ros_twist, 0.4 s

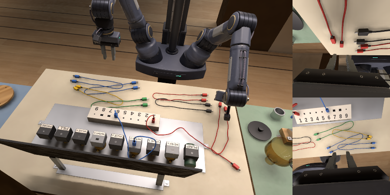R 413 -299 253, 0 0 -100, 0 -100 0, 31. L 413 286 68, -66 12 -74, -18 -98 1, 31. Base. Camera 1106 -40 797, -65 -7 -75, -14 99 3

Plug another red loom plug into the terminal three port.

right_twist: {linear: {x: -0.001, y: 0.000, z: 0.000}, angular: {x: 0.00, y: 0.00, z: 0.00}}
right_gripper: {position: 0.031}
left_twist: {linear: {x: 0.006, y: -0.002, z: -0.004}, angular: {x: 0.02, y: 0.09, z: -0.02}}
left_gripper: {position: 0.031}
cmd_vel: {linear: {x: 0.000, y: 0.000}, angular: {z: 0.000}}
